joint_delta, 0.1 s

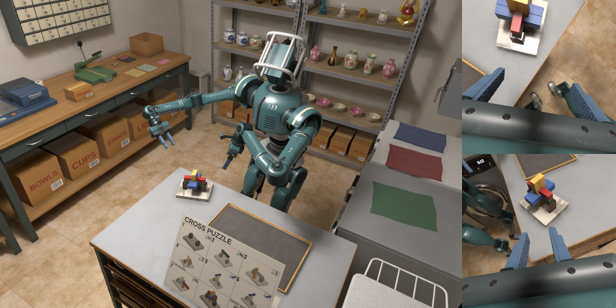R joints 59 46 -47 60 -66 98 -90, 520 -271 187, -15 77 -61, 98 20 0, 34. L joints 76 27 -84 132 -119 86 60, 334 -1 183, 28 -28 -92, -69 -72 1, 110. Torso joints 467. Base. Camera 1087 1071 1177, -47 -65 -59, -82 57 3

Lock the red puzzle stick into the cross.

done
